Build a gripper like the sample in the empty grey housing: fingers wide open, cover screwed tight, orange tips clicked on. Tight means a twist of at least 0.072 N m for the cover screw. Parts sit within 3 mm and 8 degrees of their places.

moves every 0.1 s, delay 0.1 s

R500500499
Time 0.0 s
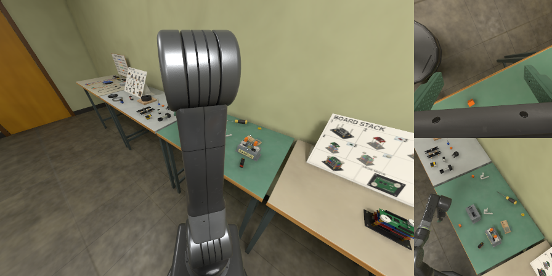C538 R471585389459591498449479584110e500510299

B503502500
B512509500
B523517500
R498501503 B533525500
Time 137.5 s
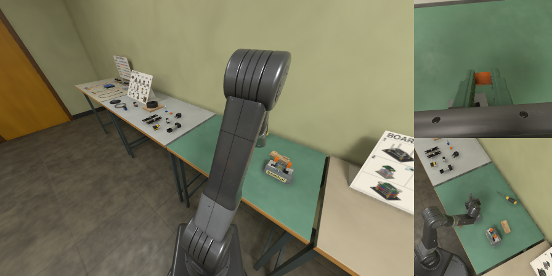C538 R534616409456566561573487567020e527517315

R511513477487491498500
R507516486490494499500
R503511494494497499500
hold
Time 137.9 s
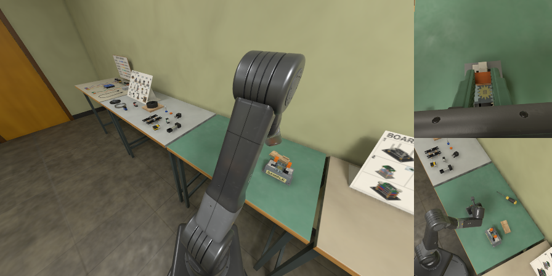C538 R539622398451577541563499577020e532518315

hold
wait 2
R499500500
hold
hold
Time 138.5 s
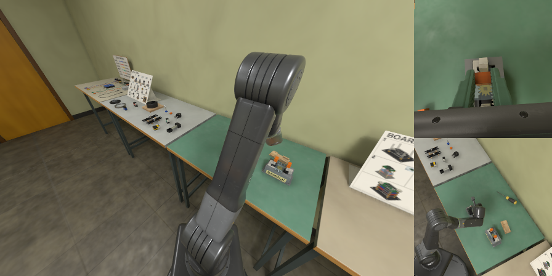C538 R540623398451578539563500578020e533518315

hold
R493500504
R488500509
R488501509
R492502506
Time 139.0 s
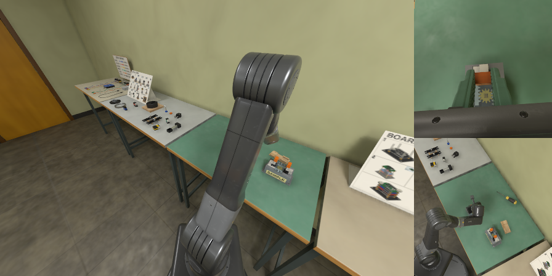C538 R536623400451578539562500578020e532518316

R496504502
R499506500
hold
hold
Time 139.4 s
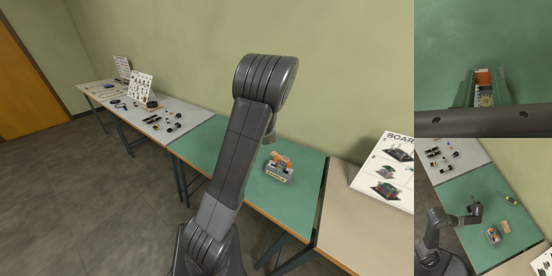C538 R535625402451578539563500578020e532519318

hold
R499500499
hold
R499504500
R499508500
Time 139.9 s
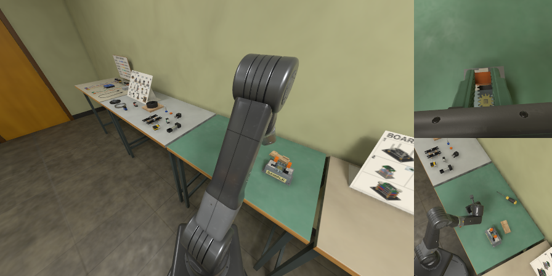C538 R535625402451578539563500578020e532519318

R499511500
R499510500
R498508500
R498506500
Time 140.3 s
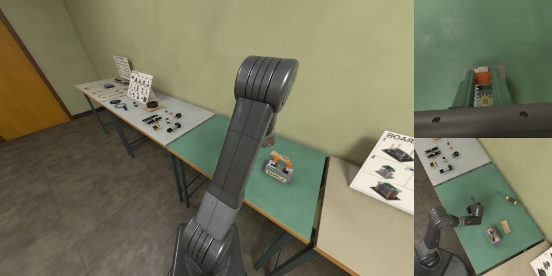C538 R535628402451578540563500578020e533520320

R499499500
R499496500
R499496500
R499496500501500500500
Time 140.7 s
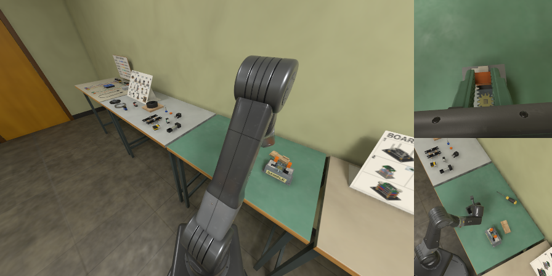C538 R535628401451578539562500578020e533520320

hold
R499497500
hold
R499499500
R499500500501500500511
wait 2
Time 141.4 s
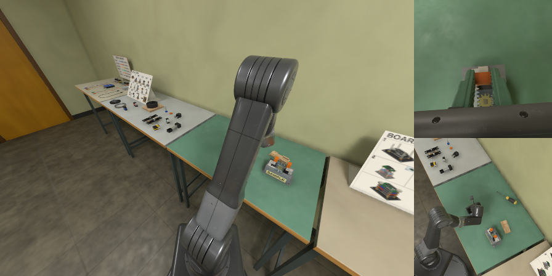C538 R535628402451578539562499578020e533520320

hold
hold
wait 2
R499491499
R499483497
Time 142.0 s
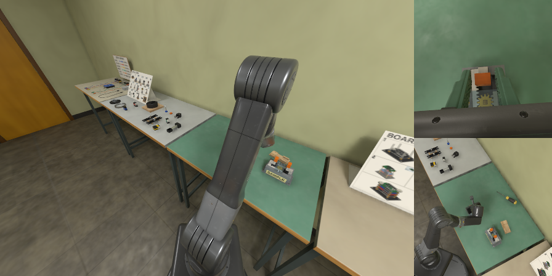C538 R535628402451578540562499578031e533520320

R500483487501499497500
R501489475502498495507
R501500463501497494500
R499511455499496494500
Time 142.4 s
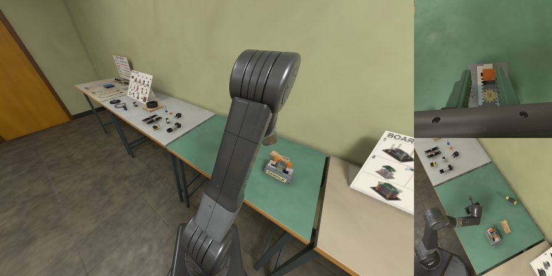C538 R536623396454579540561496579031e529516313

R498518452497496495500
R497521452496496496500
R495525454496496497500
R494527456495496498500
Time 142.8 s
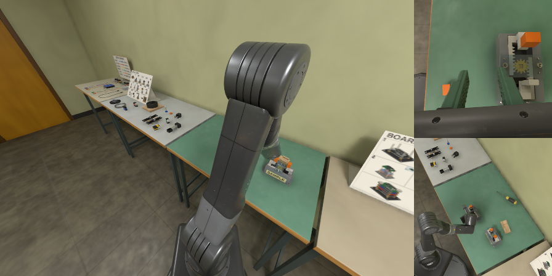C538 R535629376458583535556494582038e526513304

R494524463495497500500
R495520473495498501500
R496512485
R498504495
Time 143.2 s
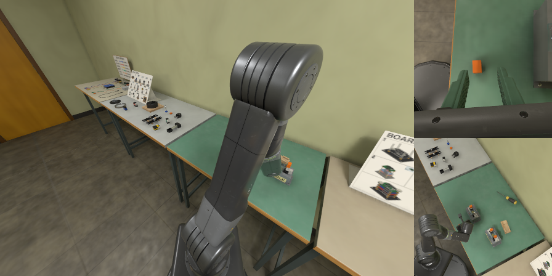C538 R533640360456586528552499585038e530514303

hold
hold
hold
R495507502
R491513505
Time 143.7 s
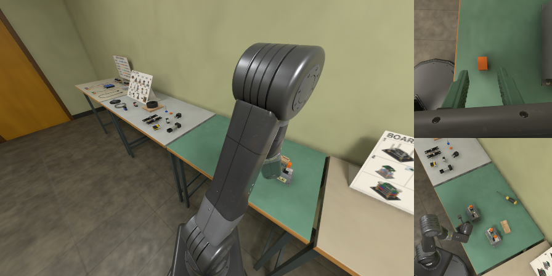C538 R533641359456586527552500585038e530514303

R490515506
R491513505
R492511504
R494509503500501501500
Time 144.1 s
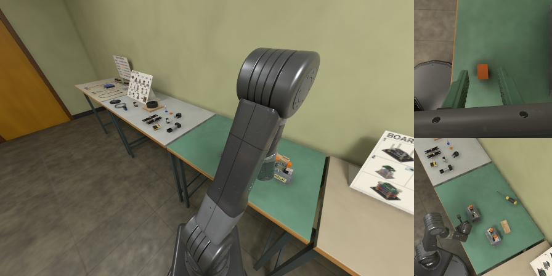C538 R529647362456586527552500585038e533516309

R496505501
R498502500500500500500
hold
hold
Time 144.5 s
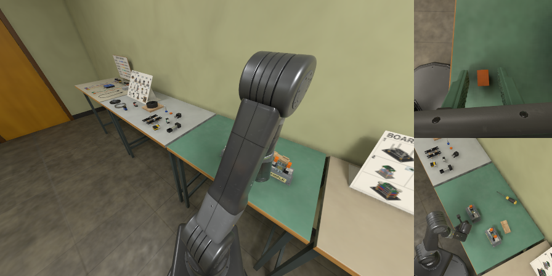C538 R528649362456586527553500585038e534517312

R499499499500500500462
hold
hold
R500500500
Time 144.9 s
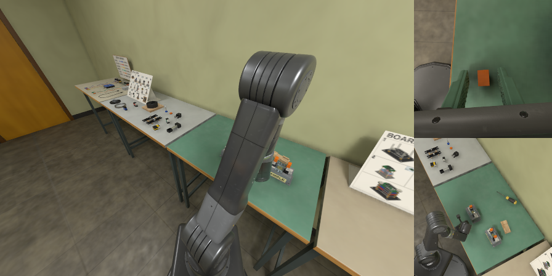C538 R527649362456586527553500585036e534517312

hold
hold
R499498500
R500492501502504499500
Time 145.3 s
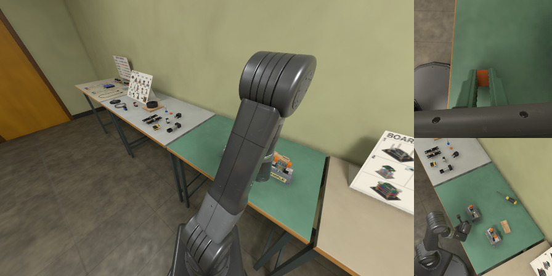C538 R528649362456586527553500585014e534517311

R501484503504509498500
R503477507507518495500
R507473512510526493500
R510472516512528492500
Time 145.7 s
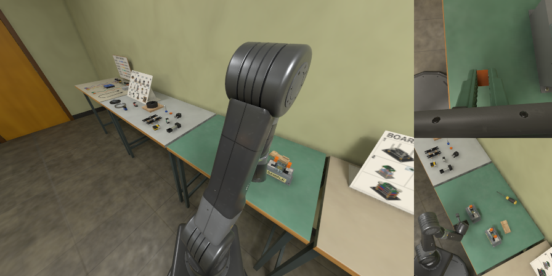C538 R529642365467585542568491572014e527514305

R513473518511528492500
R515474519508531494500
R516474520506533497500
R516477520503534501500
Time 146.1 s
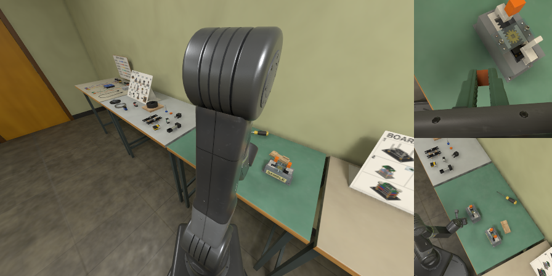C538 R536629374502578562593475528014e509509292

R513482518500535505500
R512484517501535506500
R512486516502533506500
R513488516502533508500
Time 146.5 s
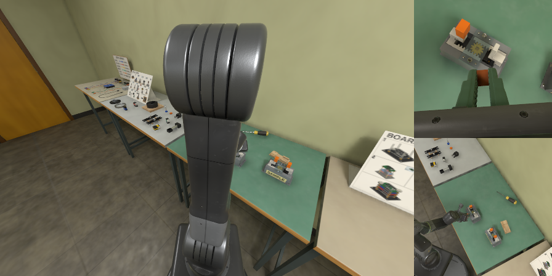C538 R541623381524579556597482483014e507509291

R512491516501532512500
R508499513500527512500
R504507508498520510500
R502508504498511507500
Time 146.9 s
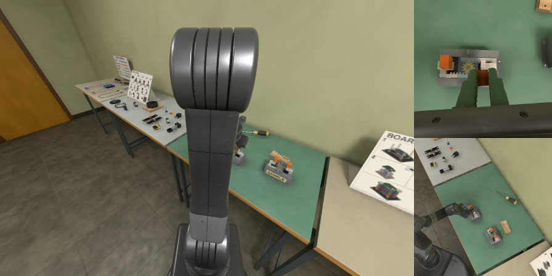C538 R545621387533583544582497443014e506510296

R501504501499504503500
hold
hold
R500500501
R504501506
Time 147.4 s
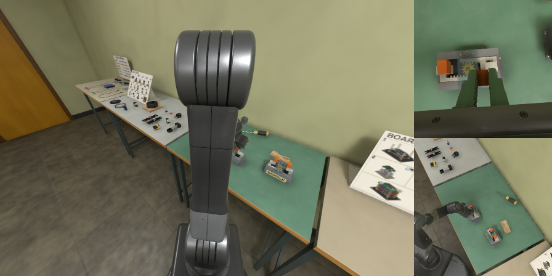C538 R546623387532586541578500437014e506510300

R508501510
R508502509
R505503506
R502505503
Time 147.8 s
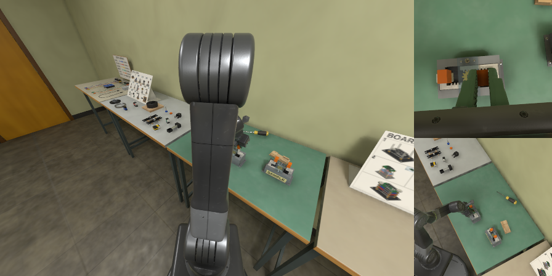C538 R548623391532586540578500438014e507511304

R500505501
R500503499
R500501499
hold
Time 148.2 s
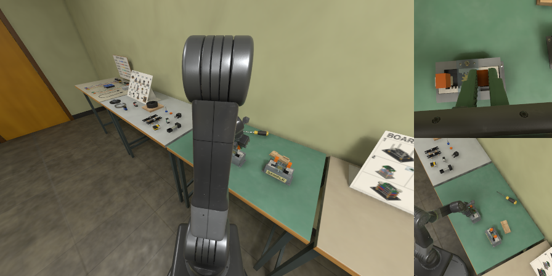C538 R549625392532585541578500438014e508512306

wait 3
R500501499
hold
R501500499
hold
hold
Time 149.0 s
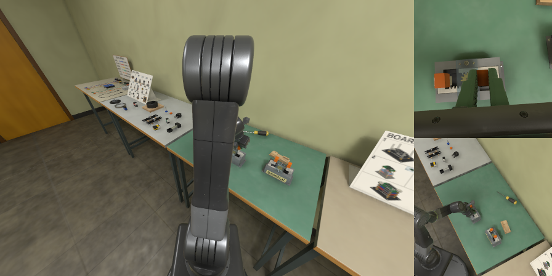C538 R549626392532585541578500438014e508512307

R499504500
R499509500
R500512500
R500511500
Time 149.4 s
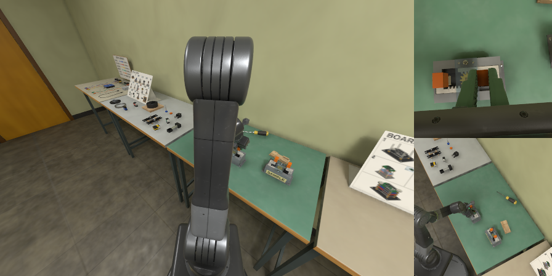C538 R549627392533585541578500438014e508512308

R500509500
hold
R500501500
R500498500
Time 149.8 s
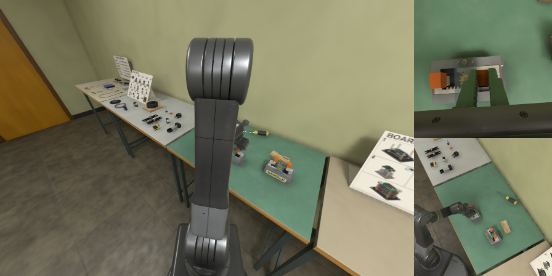C538 R549629392533585541578500438014e509512309

hold
R499498499
R499498499
hold
hold
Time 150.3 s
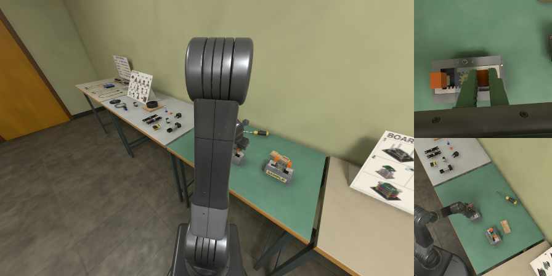C538 R549629391532586540578500438014e509512309

R500500500
R500501500500500500511
R500501499
hold
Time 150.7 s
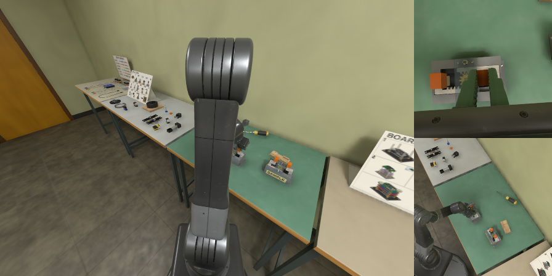C538 R549629392532586540578500438014e509512309

hold
hold
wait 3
R500492499501500500500
R499484499
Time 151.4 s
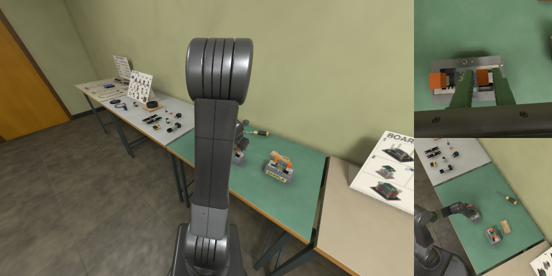C538 R549629392532586540578500438025e509512309

R495476494502501499500
R490471488502501499540
R483472478500500500540
R478476472498500500540
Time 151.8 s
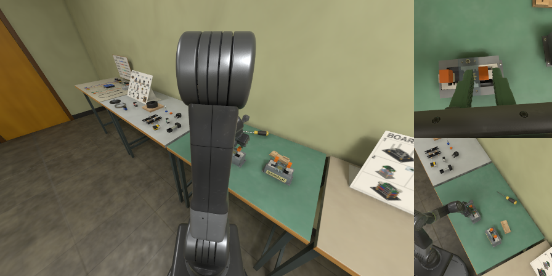C538 R546618388533584542578501437025e505509294

R480481474498500501540
R484486480499499501526
R491493490
R497498497
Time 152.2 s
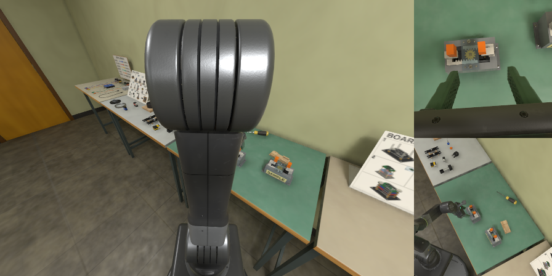C537 R539611379532585541578500438065e504509282

hold
hold
hold
hold
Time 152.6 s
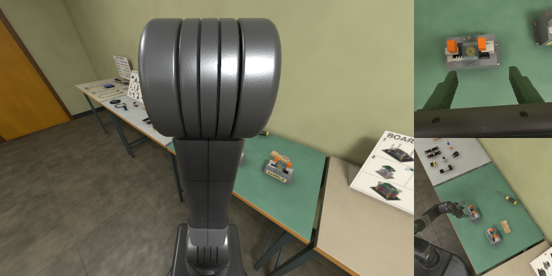C538 R538610378532585541578500438070e504509280

hold
hold
hold
hold
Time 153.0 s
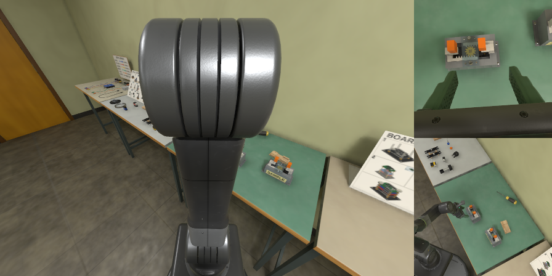C538 R538610378532585541578500438070e504509280

hold
